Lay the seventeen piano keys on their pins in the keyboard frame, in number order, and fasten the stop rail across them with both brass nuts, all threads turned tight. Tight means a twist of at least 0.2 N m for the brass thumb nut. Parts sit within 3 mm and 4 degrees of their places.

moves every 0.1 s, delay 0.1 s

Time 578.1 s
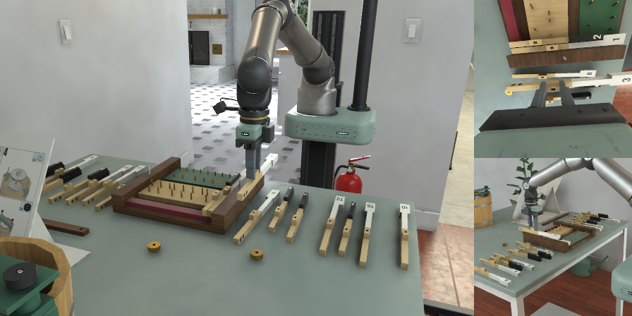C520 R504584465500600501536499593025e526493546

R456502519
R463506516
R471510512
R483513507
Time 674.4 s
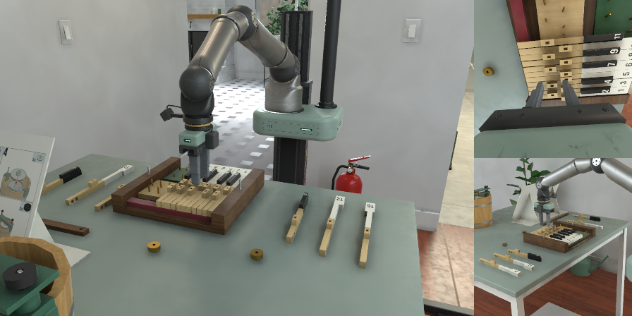C520 R478590468500600500536500593038e501500550

R550500483
R550501484
R550500484
R550500483
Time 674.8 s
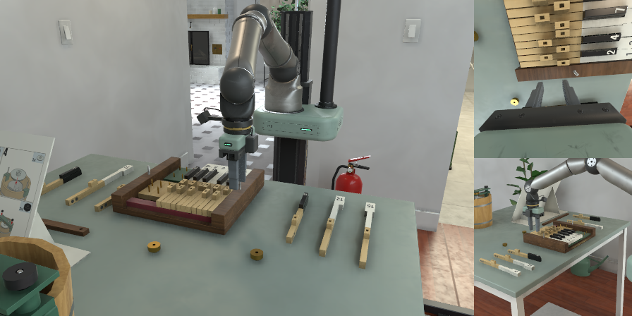C520 R500590461500600500536500593038e512500545

R551500483
R551500483
R550501484
R550502484
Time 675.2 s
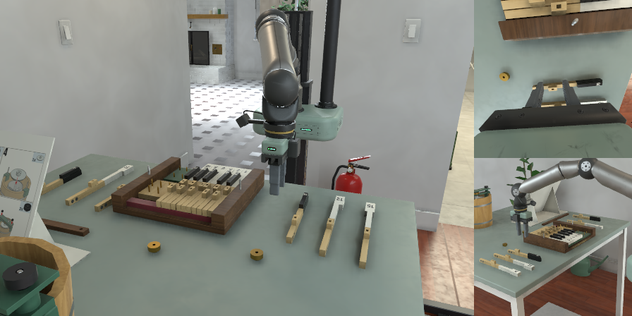C520 R526590453500600500536500593038e527506538

R548505485500499500500
R541513486
R531520489
R517521494
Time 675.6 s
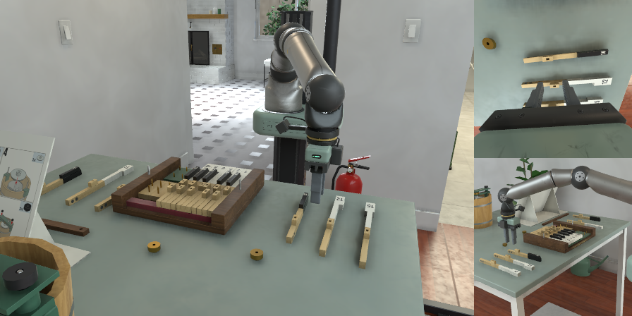C520 R544592447500600500535500594038e536514534

R507517498
R502509499
hold
hold
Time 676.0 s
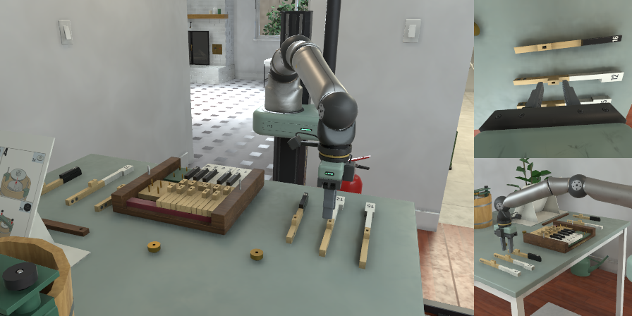C520 R549600445500600501535499594038e540521533

hold
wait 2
R499500501
hold
hold
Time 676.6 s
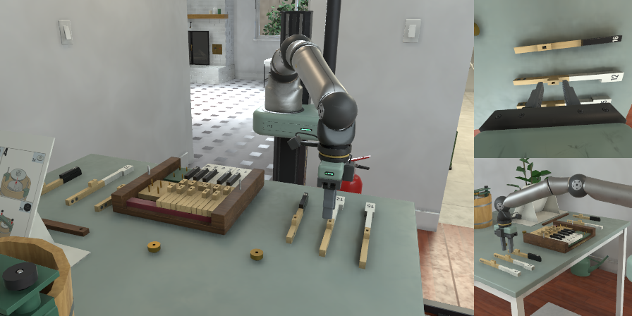C520 R548600445500600500535500594038e539520533

hold
R500508500
R501516500
R501517500
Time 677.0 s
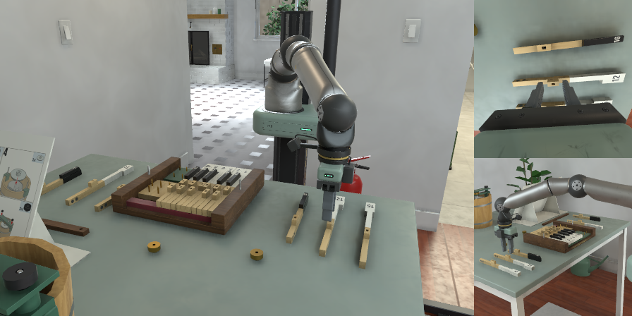C520 R548602445500600500535500594038e539521533

R500513500
R500509500
R500505499
hold
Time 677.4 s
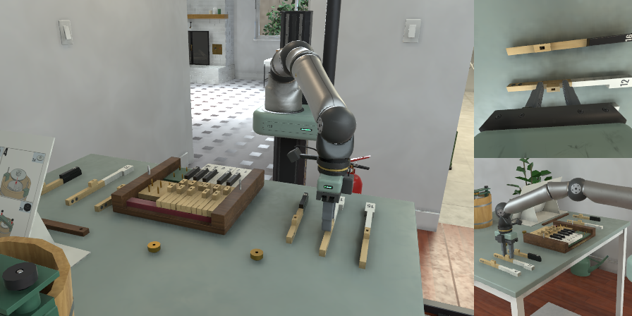C520 R549607445500600500535500594038e540524532

hold
R500500501500501500475
hold
hold
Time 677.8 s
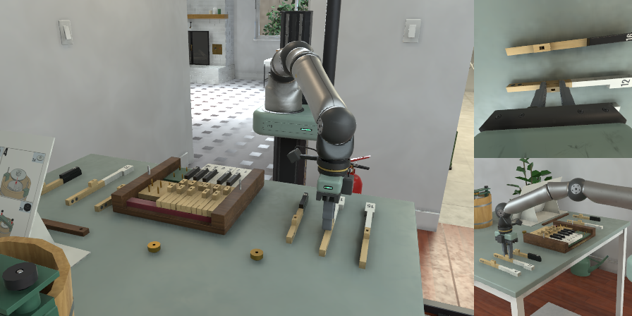C520 R549607445500600500536500593025e540524532

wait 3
R500499500
R500493500
R500485500
R499475500
R497468501
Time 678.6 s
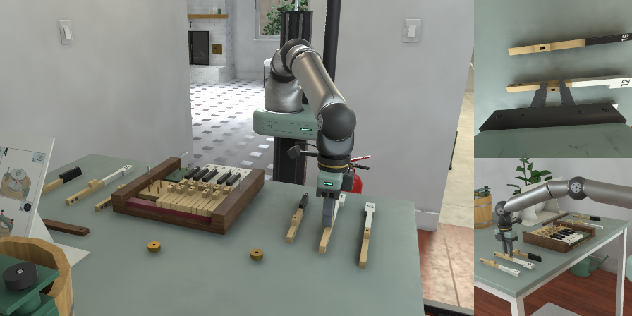C520 R549604445500600500536500593025e539522532

R489463505
R479463509
R467472514500500500500
R459484518
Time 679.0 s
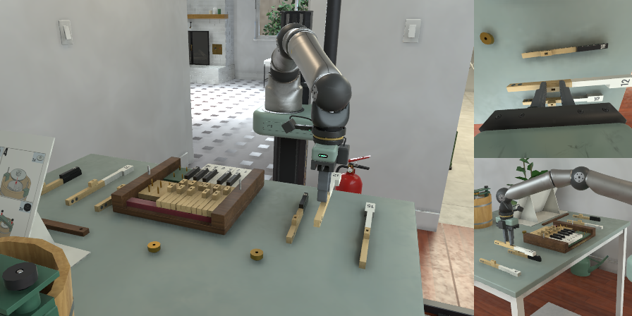C520 R543589447500600500536500593025e536511536

R455493519
R455498519
R455500519
R454500520
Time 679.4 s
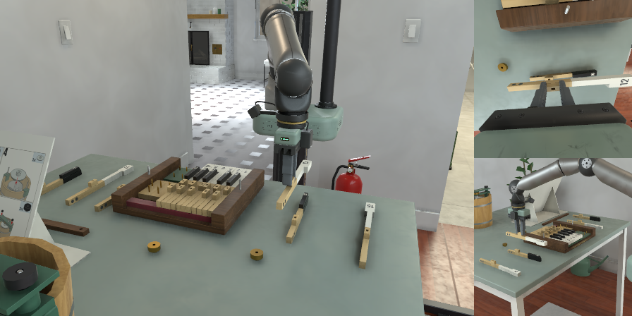C520 R522585457500600500536500593025e522497544

R454499520
R455500519
R455500519
R454500519
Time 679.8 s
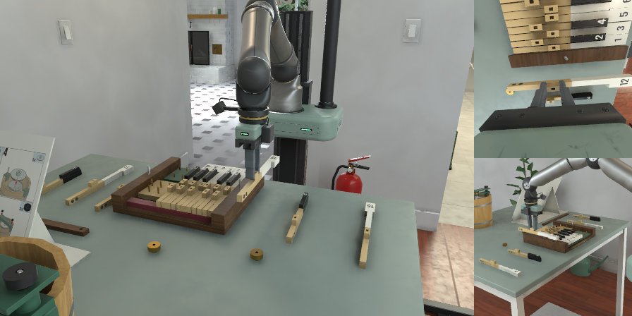C520 R504584464500600500536500593025e514493548

R454499520
R454500520
R454500519
R454500519
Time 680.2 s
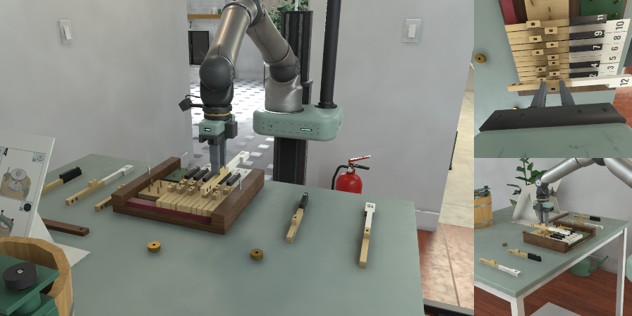C520 R483584473500600500535500594025e504491554

R455500519
R456501519
R463506516
R472511512
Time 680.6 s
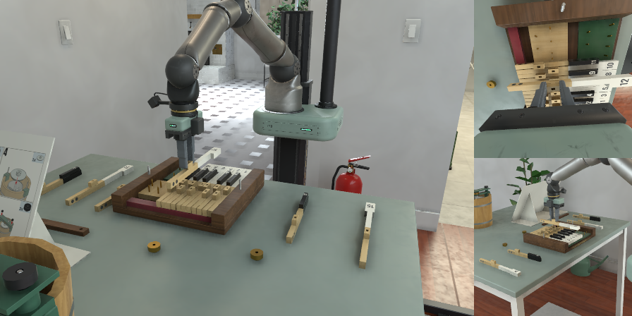C520 R463585482500600500536500593025e494492560

R483512507500501501500
R492511503
R498507501
hold
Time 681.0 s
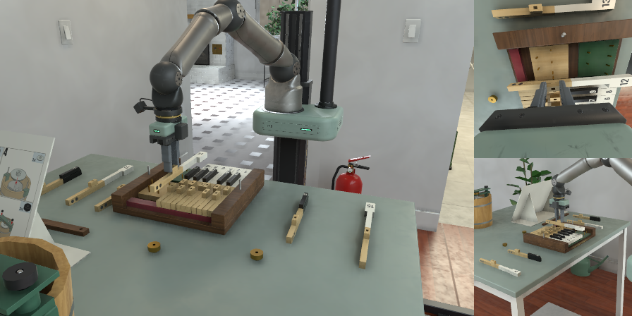C520 R455590485500600500536500593025e490495561

R500500500
hold
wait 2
R501501500500500499500
R501503500
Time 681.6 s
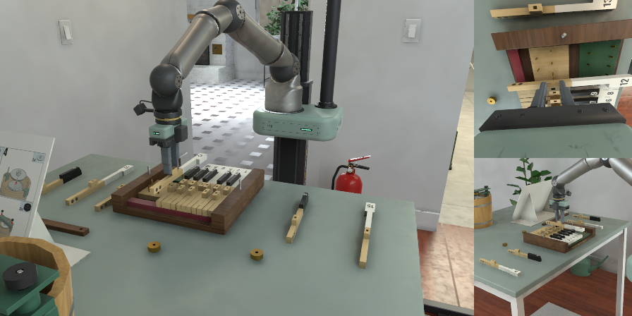C520 R454590485500600500536500593025e490495560

R500505501500500499500
R500505501
R500505500
R501506499
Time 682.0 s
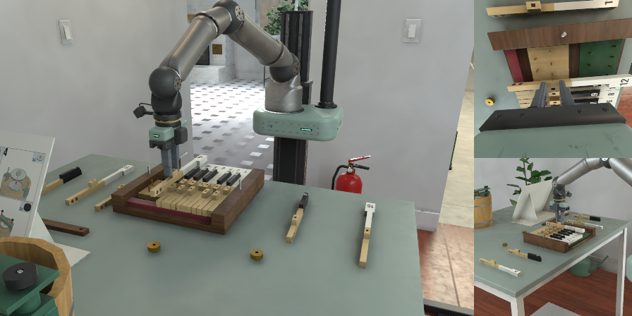C520 R454592486501600500536500593025e489496560

R501506500
R500506500
R500505500
R500505500
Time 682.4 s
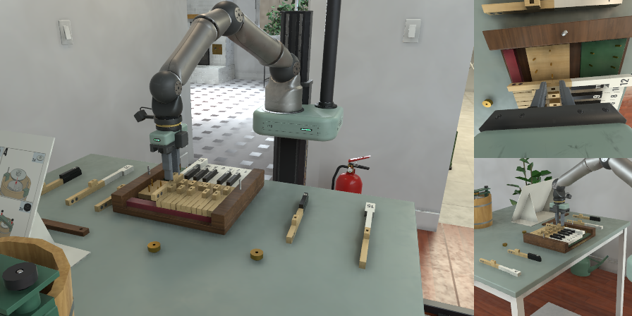C520 R455595485501600500536500593025e489498560

R500505500
R500505500
R500505500
R500504500
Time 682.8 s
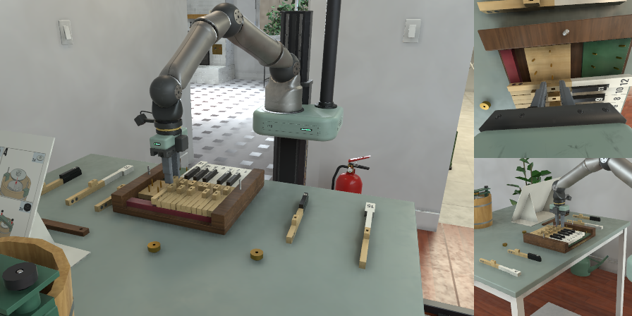C520 R455597485501600500536500593025e489499559

hold
hold
R500500500500500500513
hold
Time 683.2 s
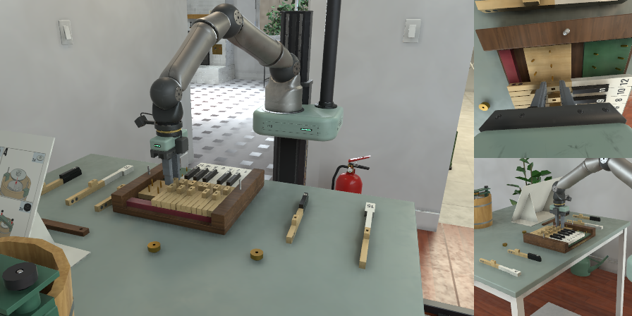C520 R455598485501600500536500593025e488499559

hold
hold
R500498500
R499490500
R494483501
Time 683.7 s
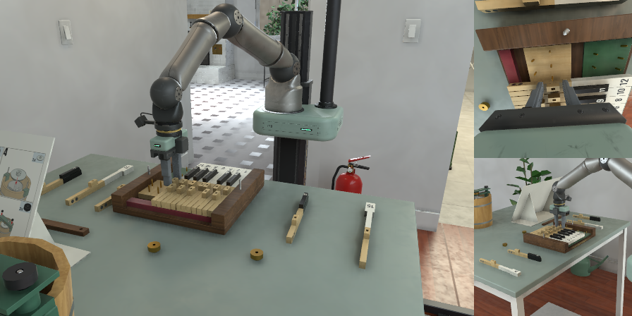C520 R455598485501600500536500593038e489499559

R482480505
R469483507
R459491509500501500500
R454499510
